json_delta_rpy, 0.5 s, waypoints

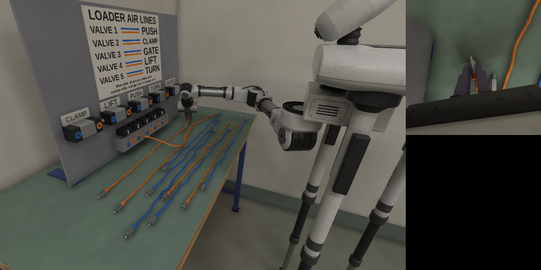R 841 -327 29, 18 -47 -87, -93 -37 1, 13. Base. Camera 276 750 503, 36 -82 -44, -91 -41 2

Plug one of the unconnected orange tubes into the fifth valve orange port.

{"arm": {"position": {"x": -59.9, "y": 50.7, "z": 62.1}, "rotation": {"roll": 0.8, "pitch": -0.2, "yaw": 25.7}, "grip": 0.00}, "base": {"forward": 0.0, "left": 0.1, "turn_left": 0.0}}
